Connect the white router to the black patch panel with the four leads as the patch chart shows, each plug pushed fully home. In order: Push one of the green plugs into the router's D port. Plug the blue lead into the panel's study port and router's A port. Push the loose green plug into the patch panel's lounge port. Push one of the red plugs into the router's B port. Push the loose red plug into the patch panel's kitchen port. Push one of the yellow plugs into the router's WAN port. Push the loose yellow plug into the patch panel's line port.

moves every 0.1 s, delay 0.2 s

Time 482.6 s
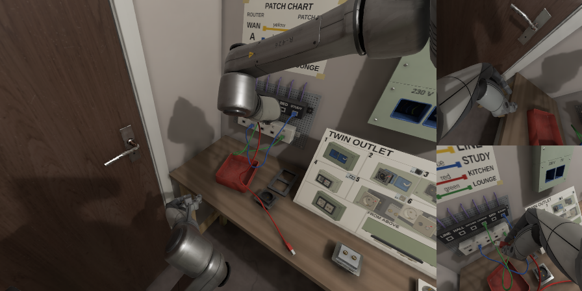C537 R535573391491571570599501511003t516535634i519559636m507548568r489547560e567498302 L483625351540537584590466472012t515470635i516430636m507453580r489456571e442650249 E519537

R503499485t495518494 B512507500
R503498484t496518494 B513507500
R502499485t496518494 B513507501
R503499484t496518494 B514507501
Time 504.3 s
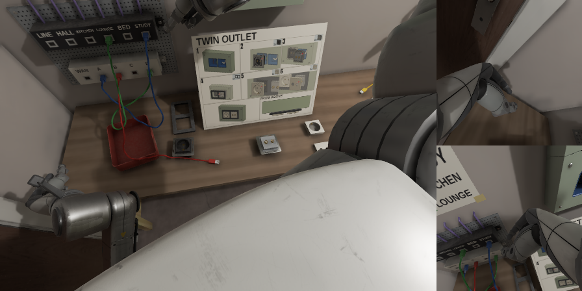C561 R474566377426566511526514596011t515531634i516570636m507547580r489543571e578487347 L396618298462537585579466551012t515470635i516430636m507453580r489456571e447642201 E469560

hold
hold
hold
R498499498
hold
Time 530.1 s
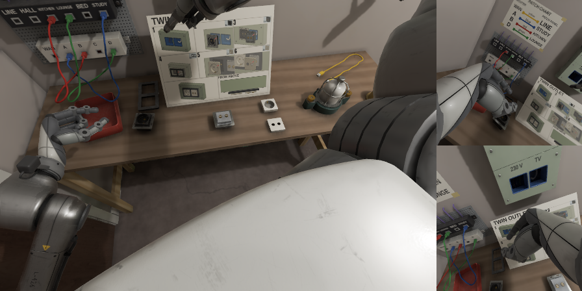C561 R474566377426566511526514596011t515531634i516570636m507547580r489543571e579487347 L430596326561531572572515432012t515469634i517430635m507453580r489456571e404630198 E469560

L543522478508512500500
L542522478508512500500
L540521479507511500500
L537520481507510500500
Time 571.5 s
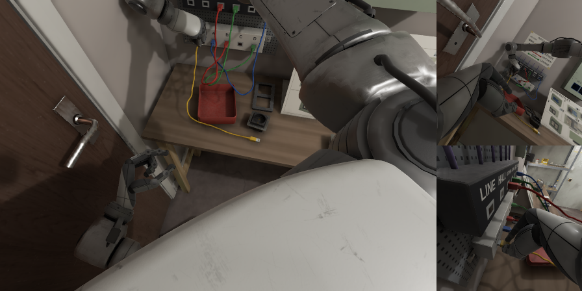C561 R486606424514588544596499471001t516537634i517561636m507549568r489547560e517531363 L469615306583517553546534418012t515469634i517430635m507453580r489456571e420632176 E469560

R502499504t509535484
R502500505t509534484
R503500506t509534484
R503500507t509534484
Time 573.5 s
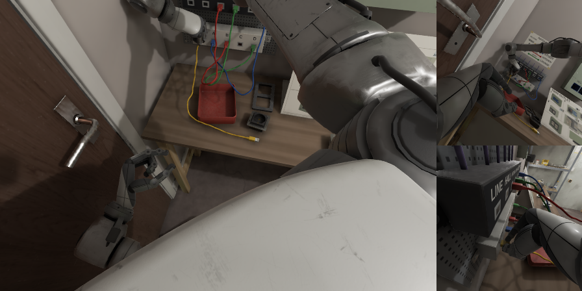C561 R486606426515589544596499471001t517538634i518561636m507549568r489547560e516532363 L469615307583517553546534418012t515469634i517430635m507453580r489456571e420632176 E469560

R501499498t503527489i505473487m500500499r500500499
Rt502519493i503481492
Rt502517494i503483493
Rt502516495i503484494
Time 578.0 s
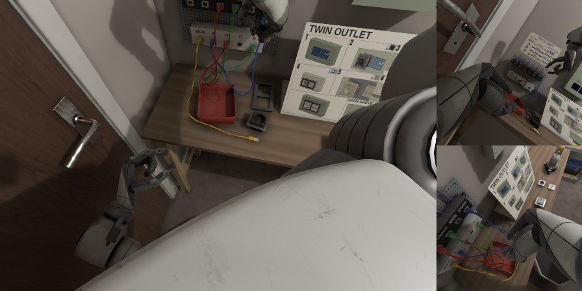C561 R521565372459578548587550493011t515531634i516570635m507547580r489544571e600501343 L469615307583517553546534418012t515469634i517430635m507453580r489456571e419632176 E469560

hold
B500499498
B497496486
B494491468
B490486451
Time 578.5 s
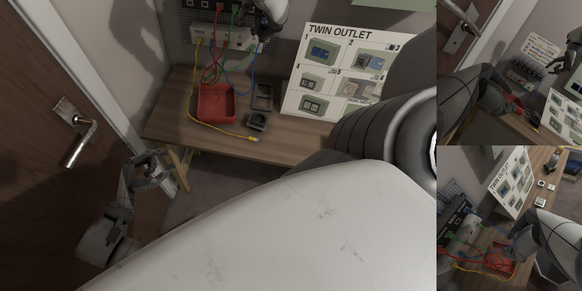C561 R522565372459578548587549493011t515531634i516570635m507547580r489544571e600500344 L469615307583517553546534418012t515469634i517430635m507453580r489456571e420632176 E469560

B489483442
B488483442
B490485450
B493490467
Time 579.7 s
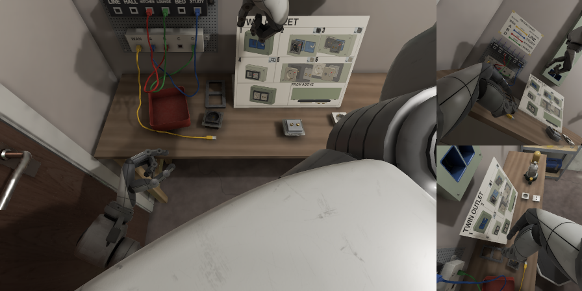C561 R522565372459578548587550493011t515531634i516570635m507547580r489544571e600501343 L469615306583517553546534418012t515469634i517430635m507453580r489456571e419632176 E469560

hold
E508488
E525464
E544436
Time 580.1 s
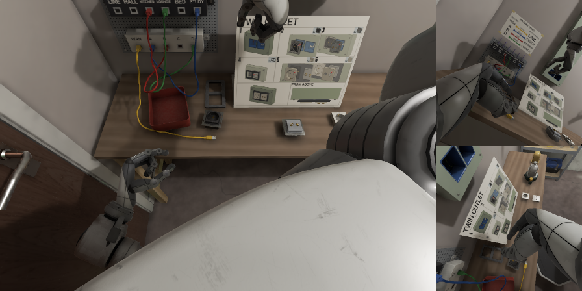C561 R522565372459578548587549493011t515531634i516570635m507547580r489544571e600500343 L469615307583517553546534418012t515469634i517430635m507453580r489456571e420632176 E469560

E554422
E548432
hold
hold
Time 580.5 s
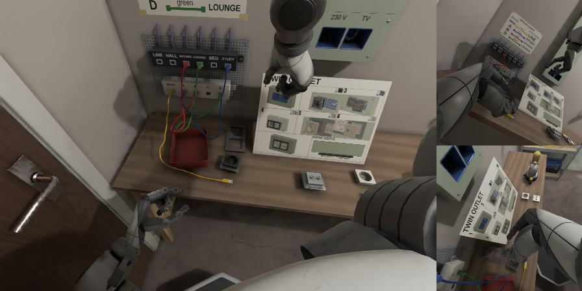C547 R544569364468578554584549479011t515531634i516570635m507547580r489544571e616504322 L481619307591517539532534412012t515469634i517430635m507453580r489456571e411636187 E479547

hold
hold
hold
hold
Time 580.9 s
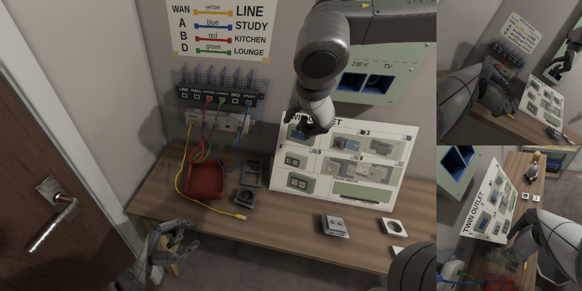C541 R554571359472578556582549473011t515531634i516570635m507547580r489544571e623506312 L487621307593517532525534409012t515469634i517430635m507453580r489456571e408638193 E483541

hold
L505501501499500502500
L512504503497500504500
L522508507495501507500
L531511510493502509500
L540514514491502512500
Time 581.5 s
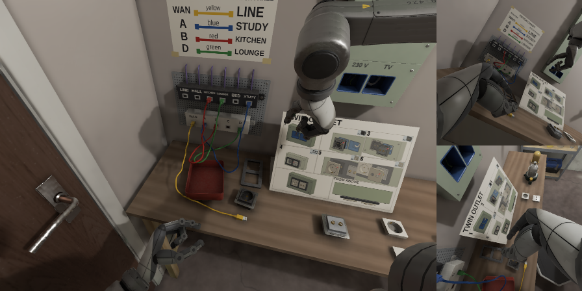C541 R554571359472578556582549473011t515531634i516570635m507547580r489544571e623506312 L490622309593521531524532408012t515469634i517430635m507453580r489456571e409639194 E483541

L545516516490502514500
L541516519490502516500
L532514522489502516500
L517511527489502516500e502498565
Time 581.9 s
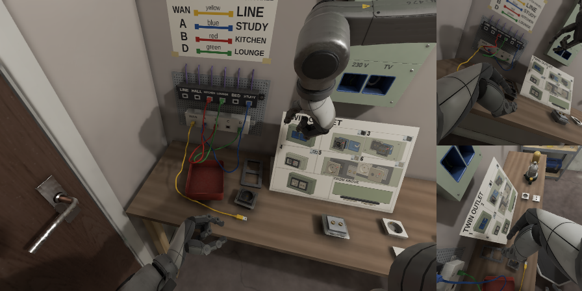C541 R554571359472578556582549473011t515531634i516570635m507547580r489544571e623506312 L507629315588540525516524404012t515469634i517430635m507453580r489456571e417644208 E483541

L504509531488502516500e492490569
L492508534489502516500e485484567
L486509533490502514500e484481558
L486510527493501511500e486483543
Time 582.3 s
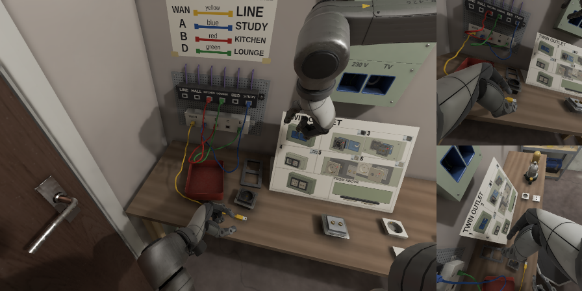C541 R554571359472578556582549473011t515531634i516570635m507547580r489544571e623506312 L512636326578562514509511401012t515469634i517430635m507453580r489456571e419644232 E483541

L489510518495500508500e492487528
L494509509497500505500e497494513
L497508503
L499504500
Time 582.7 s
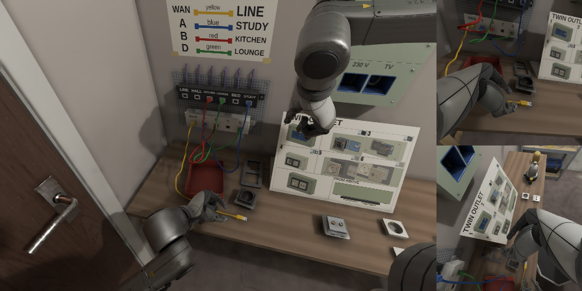C541 R554571358472578556582549473011t515531634i516570635m507547580r489544571e623506311 L507641336568573506507502400012t515469634i517430635m507453580r489456571e414638250 E483541

hold
hold
L504501499
L509503499501501499500
L516506499
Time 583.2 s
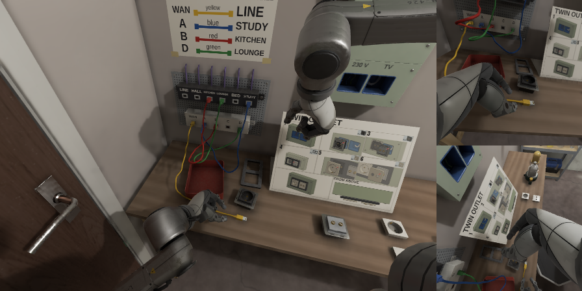C541 R554571358472578556582549473011t515531634i516570635m507547580r489544571e623506312 L507642336567574505507501400012t515469634i517430635m507453580r489456571e414637251 E483541

L520508499501502498500
L521510499501502498500
L518510499501501498500
L511510499
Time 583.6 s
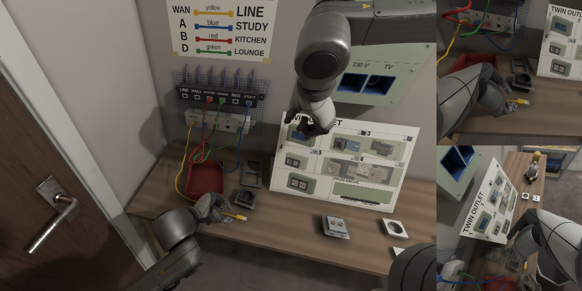C541 R554571358472578556582549473011t515531634i516570635m507547580r489544571e623506312 L513645337569573505505502400012t515469634i517430635m507453580r489456571e419639251 E483541

L506510499
L502508499
L501506499
hold
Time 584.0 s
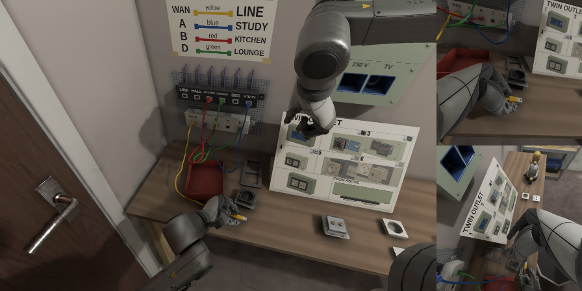C541 R554571358472578556582549473011t515531634i516570635m507547580r489544571e623506312 L518649337570571505504503400012t515469634i517430635m507453580r489456571e423641250 E483541

hold
Lt500500501
hold
Li500501500
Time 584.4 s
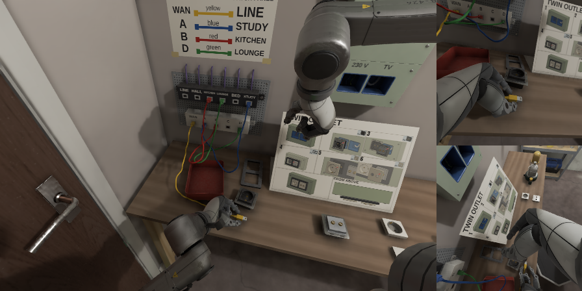C541 R554571359472578556582549473011t515531634i516570635m507547580r489544571e623506312 L519650337570571505504503400011t515469634i517430635m507453580r489456571e424641250 E483541

L500503499501500500500t500497500i500504500
Lt501495500
Li500504500
Lt501495500i500505500
Lt501495500
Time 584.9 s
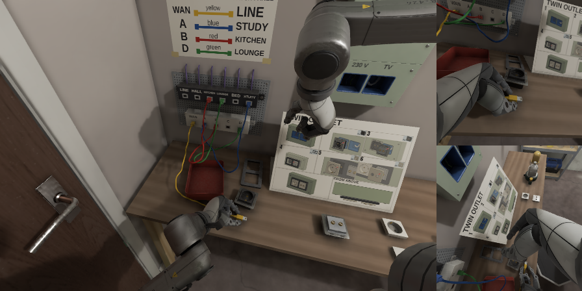C541 R554571359472578556582549473011t515531634i516570635m507547580r489544571e623506312 L519650337570571505504503400009t516468634i517433635m507453580r489456571e424641250 E483541

Lt501494500i501505500
Lt501493498i501506498
L500504500t502479492i503519492m500500498r500500497
Lt504467485i506530485m500500496
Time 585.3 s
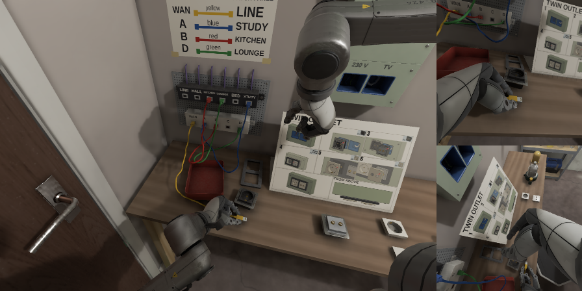C541 R554571359472578556582549473011t515531634i516570635m507547580r489544571e623506312 L519650337570571505504503400004t516465635i517436636m507453580r489456571e424641250 E483541

Lt505464483i507532483r500500497
Lt504465483m500500497r500500497
Lt504465484i507532483m500500497r500500497
Lt504466484m500500497r500500497
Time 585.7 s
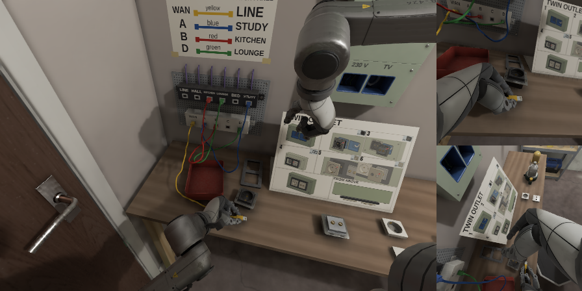C541 R554571359472578556582550473011t515531634i516570635m507547580r489544571e623506312 L519650337570571505504503400001t516463634i517439635m507453576r489456568e424641249 E483541

Lt504466484m500500497r500499497
L499502499t504466484m500500497r500499497
L498500499t504466484m500500497r500499497
L497496498t504466484m500500497
L494489496t504466484m500500497r500499498e493497504
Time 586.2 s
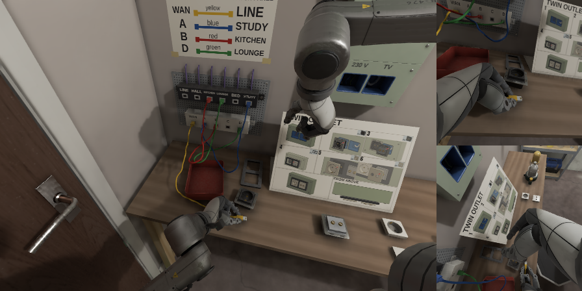C541 R554571359472578556582549473011t515531634i516570635m507547580r489544571e623506312 L519650337570571505504503400000t516462634i517438635m507452572r489455563e424641249 E483541

L492482495500499500500t503469486i506530485m500499497e491496505
L485477495500497500500t502476491i504523490r500499498
L478473497500495500500t501485495i503515495m500499498r500499499
L469470500500492500500t501485495i502515494r500499499
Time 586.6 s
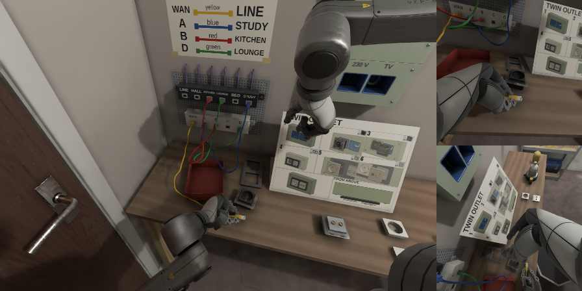C541 R554571358472578556582549473011t515531634i516570635m507547580r489544571e623506312 L517647336570571505504503400001t516462634i517438635m507452568r489454561e421640250 E483541

L462470502499489499500t502481493i501519492
L457469504499486499500t502477491i502523490m500500501
L455469505499485499500t503473489i504526488r500500501e489497499
L455469508499485500500t504470487i501529485e490495504
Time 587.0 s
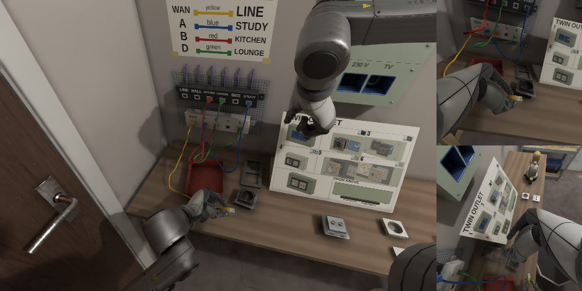C541 R554571358472578556582550473011t515531634i516570635m507547580r489544571e623506312 L506635336569571513515502401002t516463634i519438635m507451567r489453559e417639248 E483541

L456469511499484500500t505467485i499531483e493495508
L457468514499482500500t505465483i505533482e497494513
L458468517499481499500t505465484i506532483e500494518
L460468520499481499500t505466484
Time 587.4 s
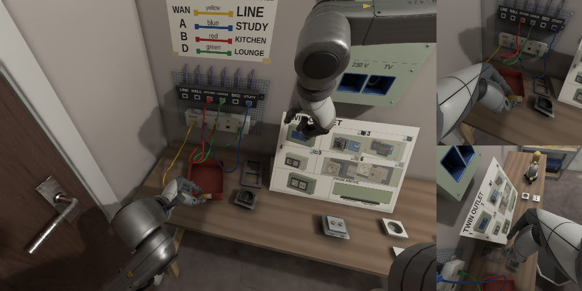C541 R554571358472578556582550473011t515531634i516570635m507547580r489544571e623506312 L487623340566570526536501407001t516462634i518439635m507451568r489453560e414638249 E483541

L463470523499481500500t505466484
L471471528499480500500t505466483
L479474533499480500500t505466484e514484540
L489476538499480499500t505466484i506533482e508475547
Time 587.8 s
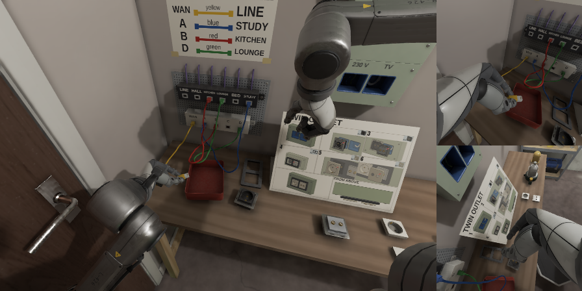C541 R554571358472578556582549473011t515531634i516570635m507547580r489544571e623506312 L471610349558570541559499419001t516462634i518439635m507451568r489453560e415635257 E483541

L497478542499480500500t505466484e502466551
L501479545499480500500t505466484e498457554
L502480546500480500500t505466484e502454552
L502480546500480499500t505466484e507453549
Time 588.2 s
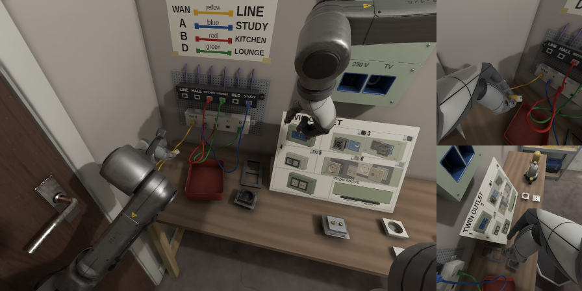C541 R554571358472578556582549473011t515531634i516570635m507547580r489544571e623506311 L465601364546571554579496438001t517462634i518438635m507451568r489453560e418626275 E483541

L503480545499480499500t505466484e520457543
L499499498500500500500t505466484
Lt505466484
Lt505466484
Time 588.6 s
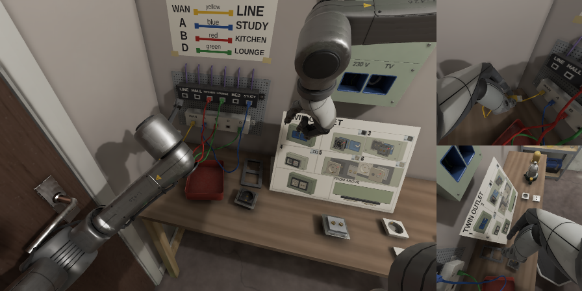C541 R554571358472578556582550473011t515531634i516570635m507547580r489544571e623506311 L465595378534571562590496456001t517462634i518438635m507451568r489453560e419612289 E483541

Lt505466484
Lt505466484
Lt505467485i506532483
L500499499t504474489i504525488m500500499r500499499e508505498
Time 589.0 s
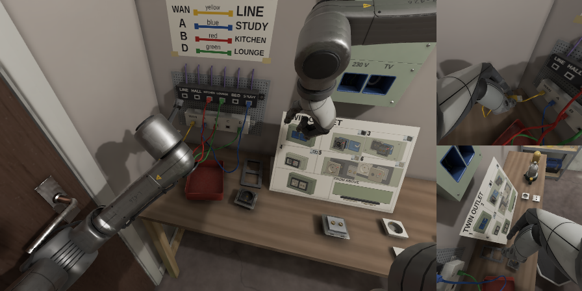C541 R554571358472578556582549473011t515531634i516570635m507547580r489544571e623506311 L465596379534571562590495456001t517462634i518438635m507451568r489453560e419612289 E483541

Lt503482494i503517493m500499498r500499498e521513495
Lt503485495i502515494m500500499r500500499e531518492
Lt503483494i501517493e534519491
L499499498m499501501e527513493
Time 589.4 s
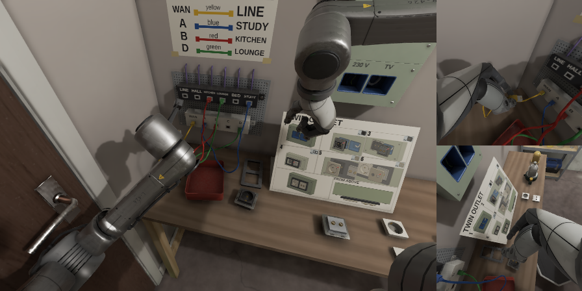C541 R554571358472578556583549473011t515531634i516570635m507547580r489544571e623506311 L465596379534571562590495456002t516462634i519438635m507451566r489452559e423615289 E483541

Lt504479492i504521491r500500501
Lt503481494i503519493
Lt503485495i502516494
hold
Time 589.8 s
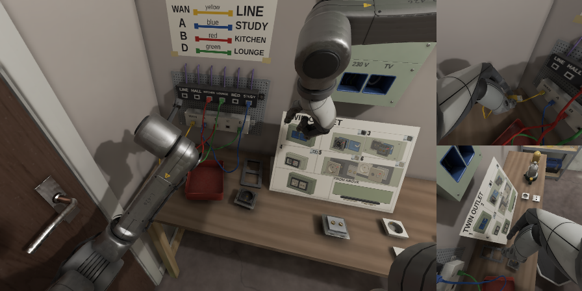C541 R554571358472578556582550473011t515531634i516570635m507547580r489544571e623506311 L465595379534571562590495456001t516462634i520438635m507452567r489453560e433620286 E483541

hold
hold
hold
hold
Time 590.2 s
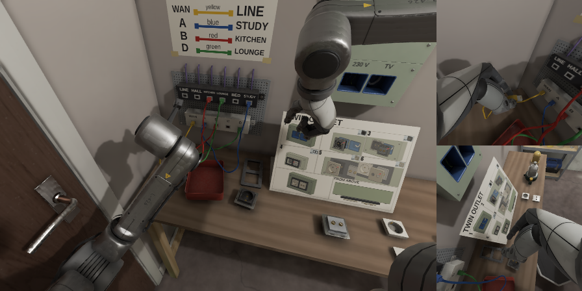C541 R554571358472578556582549473011t515531634i516570635m507547580r489544571e623506311 L465596379534571562590495456002t516462634i517438635m507452567r489453560e433620286 E483541

hold
hold
hold
L501499502
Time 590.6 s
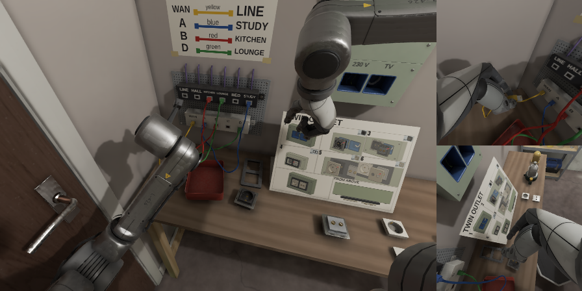C541 R554571358472578556582549473011t515531634i516570635m507547580r489544571e623506311 L465596379534571562590495456002t516462634i517438635m507452567r489453560e433620286 E483541

L505499510500499500500e502492508
L510499521499497500500e503483517
L513498531499494501500e504473525
L513495539499492501500t504483494i503518493e507464532
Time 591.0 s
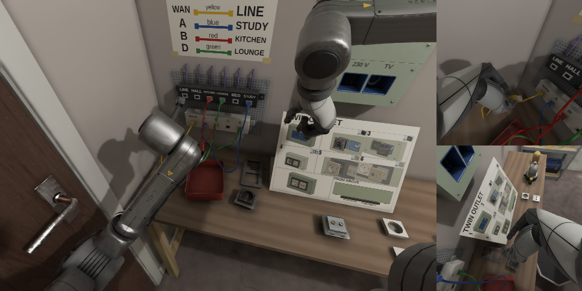C541 R554571358472578556582549473011t515531634i516570635m507547580r489544571e623506311 L467596382533571562590495457002t516462634i517438635m507452567r489453560e433619287 E483541

L512491543498489501500t504479493i504521491e510456535
L507486543498486500500t504476491i504525489e513449536
L501481539498485500500t505472488i505528486e516446533
L495477533498484501500t505469486i503531483e515447527
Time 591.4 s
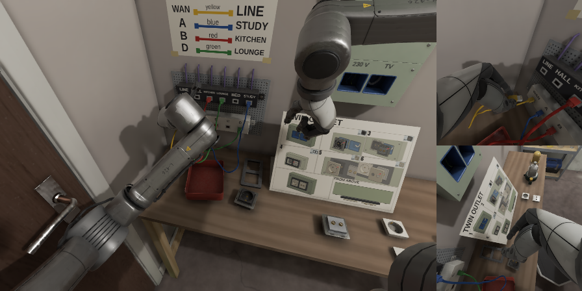C541 R554571358472578556582549473011t515531634i516570635m507547580r489544571e623506311 L472594398524573563595496469001t516462634i520438635m507452567r489453560e436605299 E483541

L491476526499485501500t506466484i504534481e516451523
L491478519499488500500t506466484i507533482e515461516
L492484511500491499500t506466484e512473510
L495490504500495500500t506466484e507484505
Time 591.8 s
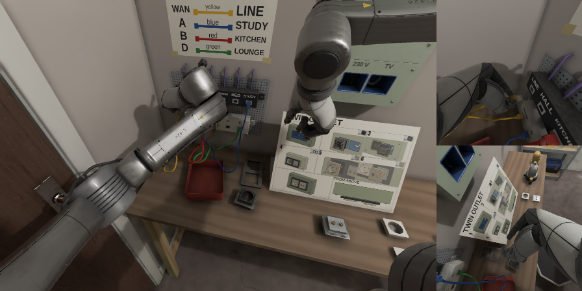C541 R554571358472578556582549473011t515531634i516570635m507547580r489544571e623506311 L469586412510575565599496490001t516462634i518439635m507452567r489453560e442585310 E483541

L497495500
Lt505471487i505528486
Lt505479492i504520491r500500499
Lt504485495i502515494
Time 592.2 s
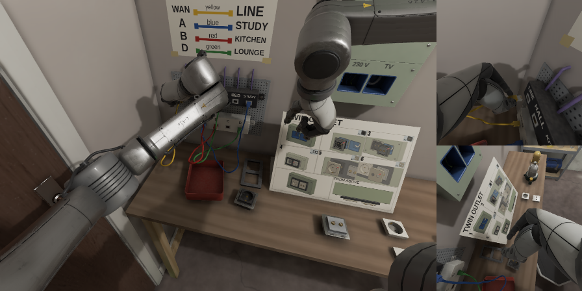C541 R554571358472578556582549473011t515531634i516570635m507547580r489544571e623506311 L467583414506576565600496496001t516462634i517439635m507452567r489453560e445577313 E483541

Lt504485495i501516494
Lt504485495
hold
hold
